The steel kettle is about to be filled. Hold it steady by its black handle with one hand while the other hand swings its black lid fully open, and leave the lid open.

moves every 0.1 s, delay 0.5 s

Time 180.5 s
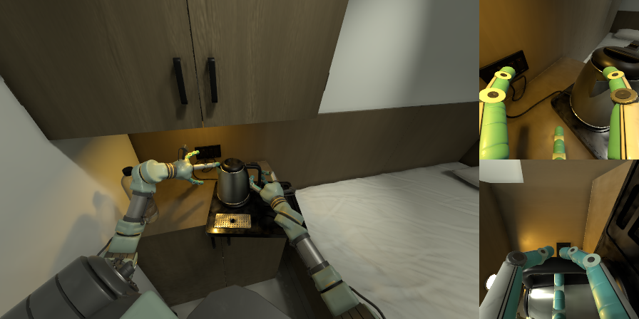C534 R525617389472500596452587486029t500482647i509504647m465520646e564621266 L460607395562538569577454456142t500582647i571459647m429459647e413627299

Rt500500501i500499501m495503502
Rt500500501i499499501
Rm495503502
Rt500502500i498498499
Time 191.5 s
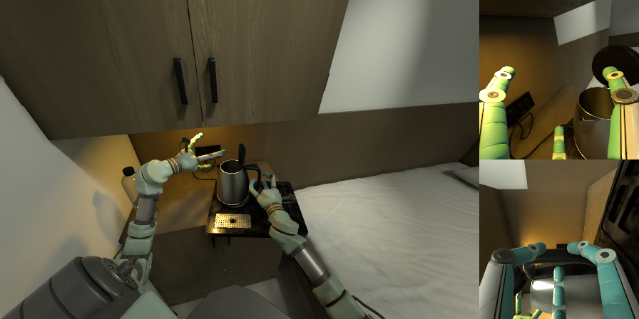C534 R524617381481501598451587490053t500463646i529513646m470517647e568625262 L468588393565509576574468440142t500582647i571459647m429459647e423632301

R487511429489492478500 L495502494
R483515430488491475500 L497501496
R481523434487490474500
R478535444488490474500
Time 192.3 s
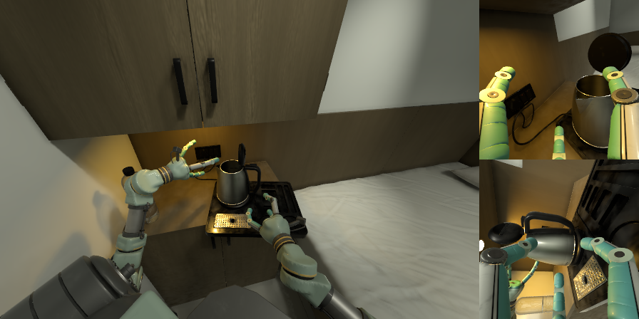C534 R520621347475519595477594475077t500453647i540523647m460523647e587628248 L462592388565509576574468440142t500582647i571459647m429459647e419635292

R492522495496498493500
R496513497
R498505498499499498500
hold
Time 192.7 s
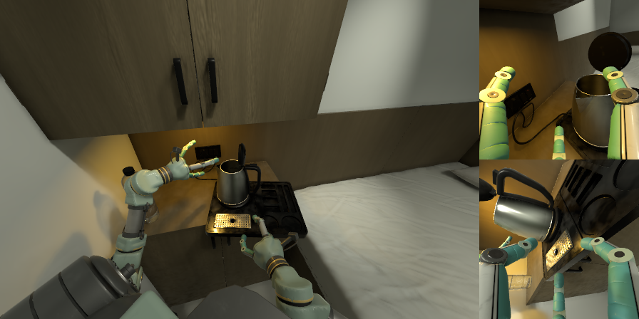C534 R514636334473537589504593463077t500453647i540523647m460523647e589628246 L462592388565509576574468441142t500582647i571459647m429459647e419635292

hold
hold
hold
hold
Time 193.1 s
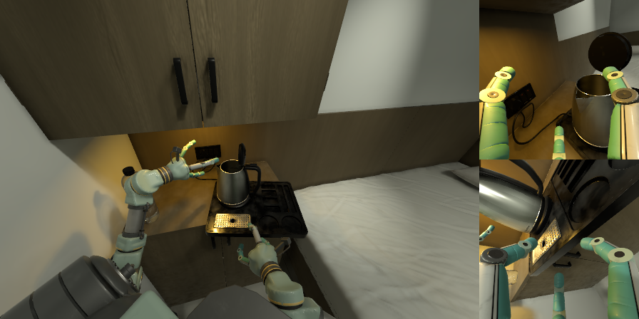C534 R511643332474542587512591459077t500453647i540523647m460523647e587629247 L462592388565509576574468441142t500582647i571459647m429459647e419635292

R501499499
hold
hold
R500499499
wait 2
R500499505
R500499512
R499498519
R499498521
R499498523
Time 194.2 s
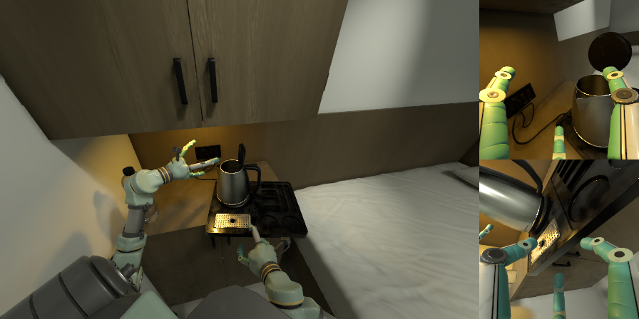C534 R511644332474542587513591459077t500453647i540523647m460523647e587629247 L462592388565509576574468441142t500582647i571459647m429459647e419635292

R499498525
R499498528500499501500i501498500
R499498530i501497500
R499498532
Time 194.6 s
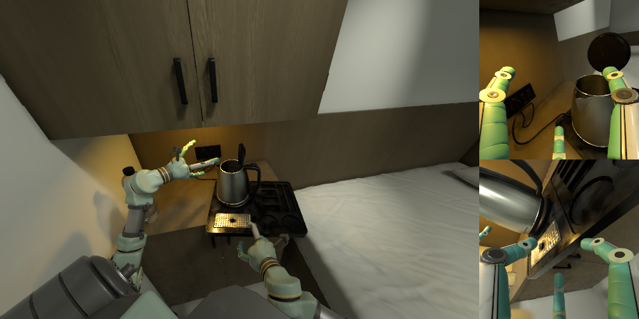C534 R511644336474543587512590459077t500453647i540525646m460523647e586628249 L462592388565509576574468440142t500582647i571459647m429459647e419635292

R498497532
R498497532i501497501
R499497531
R499498529i500496501
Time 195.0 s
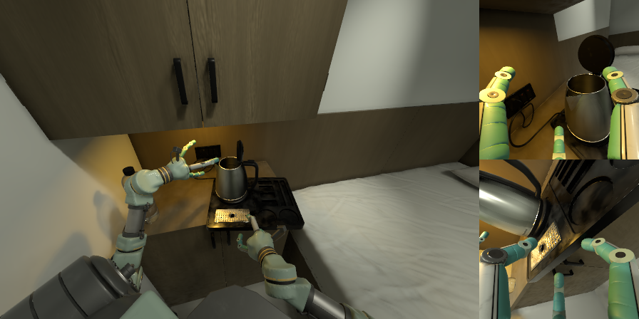C534 R511644344474543587512590459077t500453647i540525646m460523647e585625254 L462592388565509576574468441142t500582647i571459647m429459647e419635292

R499498525
R499498520
R499497515i498496500
Ri498496500
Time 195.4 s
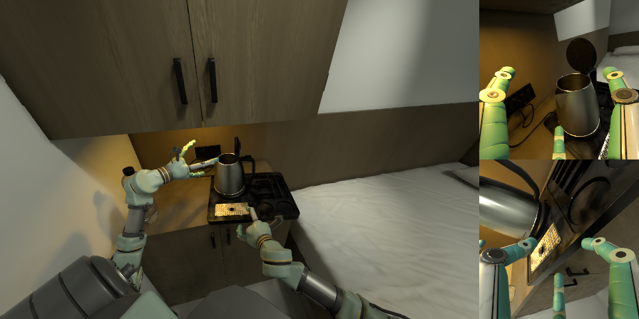C534 R510644354474543586512590459078t500453647i541525646m460523647e582621260 L462592388565509576574468441142t500582647i571459647m429459647e419635292

R500498504
hold
Ri498496500
Ri498496500
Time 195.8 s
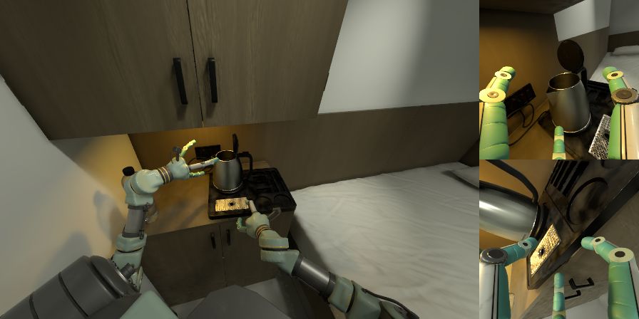C534 R510644362474543586512590459078t500453647i542524647m460523647e579617265 L462592388565509576574468441142t500582647i571459647m429459647e419635292

hold
R501497494 L502498496
R503496486 L505498492
R506492474t500492500i507503500m493504500 L510498487500502500500e506505496
R509487462t500484500i515511500m485509500 L515498481500503500500
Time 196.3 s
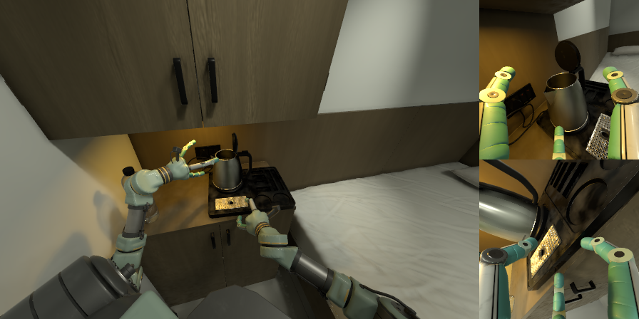C534 R510644364474543586512590459077t500453647i541523647m460523647e579616266 L462592388565509576574468441142t500582647i571459647m429459647e419635292

R510479456t500479500i522515500m479512500 L518498477500504500500
R510472456t500474500i523516500m476514500 L520498475500504500500
R509468461t500482501i519512499m482510500 L518498476
R507470468m489506499e514501490 L515499480500503500500
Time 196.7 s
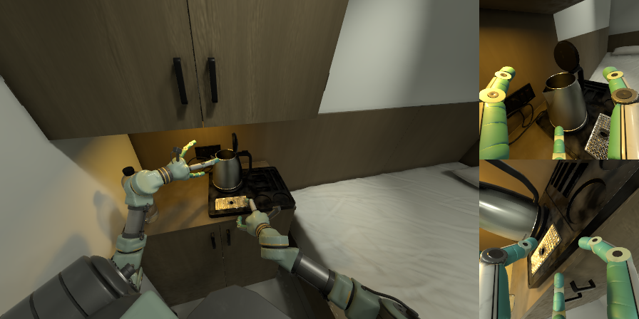C534 R510643362473543586512590459076t500453647i539520647m460523647e580616266 L463592387565509575574468440142t500582647i571459647m429459647e419635291

R505476476t500494499 L512499484
R504482482t500495499 L509499488500502500500
R502488488t500498499 L506498492
R502492493 L504498495
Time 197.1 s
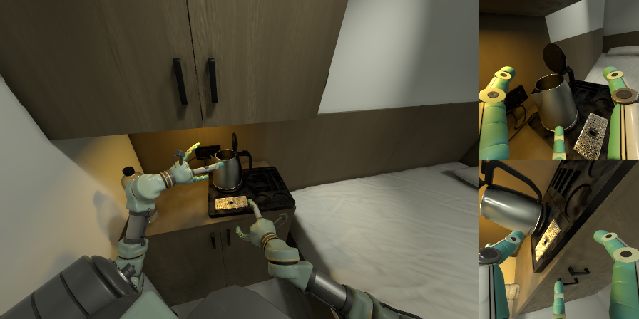C534 R513637349473542586512591459131t500426647i563536648m436537647e586618260 L468592380568509573571468438142t500582647i571459647m429459647e420637289

hold
hold
hold
hold
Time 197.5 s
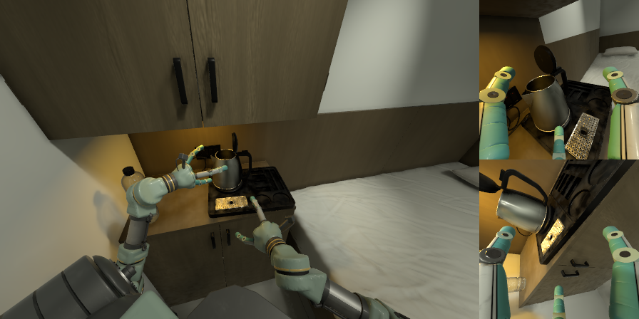C534 R515630342473543586512590459142t500417647i571541647m429541647e590619257 L472592376569509571570468436142t500582647i571459647m429459647e421638287

L500498498
hold
hold
hold
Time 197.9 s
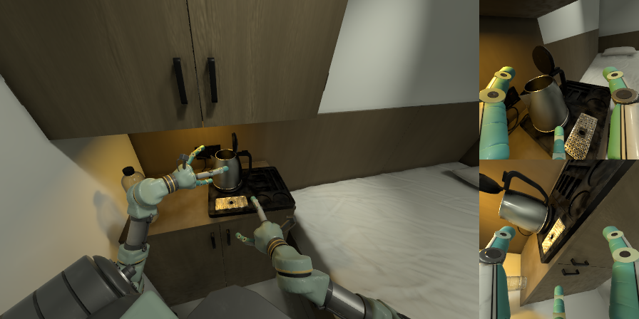C534 R515628341473543586512590459142t500418647i571541647m429541647e591618257 L473592375570509571570468436142t500582647i571459647m429459647e421638286

hold
hold
R500499498
hold
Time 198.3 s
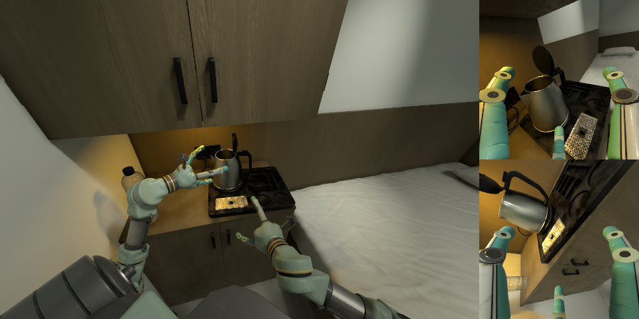C534 R515628341473543586512590459142t500418647i571541647m429541647e591618257 L473592375570509571570468436142t500582647i571459647m429459647e421638286

hold
hold
hold
hold
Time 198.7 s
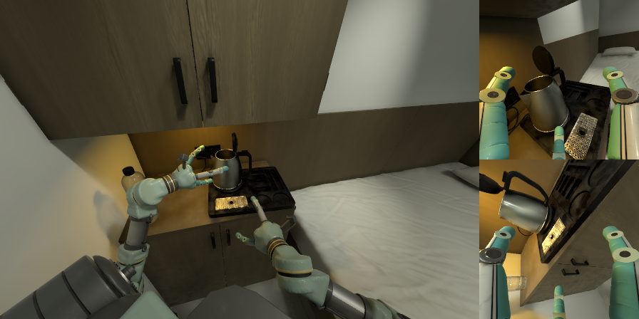C534 R515628341473543586512590459142t500418647i571541647m429541647e591618257 L473592375570509571570468436142t500582647i571459647m429459647e421638286

done
